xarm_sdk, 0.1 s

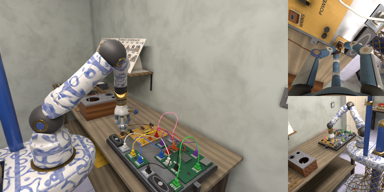R 435 109 93, 2 -4 -100, -100 1 -2, 16, tips 0 -9 147, 28 16 147, -6 4 146. Base. Camera 17 -637 588, 57 75 -33, 80 -60 2
arm.set_servo_cartesian([435.0, 109.2, 93.4, -178.9, -2.3, -90.4])
arm.set_gripper_position(96)
arm.move_thumb(0.0, -8.9, 146.8)
arm.move_index(27.8, 16.0, 146.7)
arm.move_middle(-6.0, 4.0, 146.0)
base.move(0.0, 0.0, 0.0)

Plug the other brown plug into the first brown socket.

arm.set_servo_cartesian([448.5, 106.5, 100.8, -175.9, -1.9, -90.2])
arm.set_gripper_position(89)
arm.move_thumb(0.0, -8.1, 146.4)
arm.move_index(27.4, 15.9, 146.6)
arm.move_middle(-5.0, 3.1, 145.5)
